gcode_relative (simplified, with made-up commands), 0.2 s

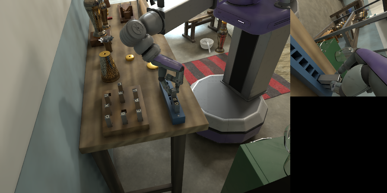R 686 343 91, 16 41 -90, -93 36 -1, 0, tips 16 35 122, 17 60 122, 7 33 70, -8 28 64, -17 31 56. Base. Camera 970 783 564, -27 -67 -69, -89 45 -9

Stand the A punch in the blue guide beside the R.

G91 G1 X0.4 Y-0.5 Z-4.9
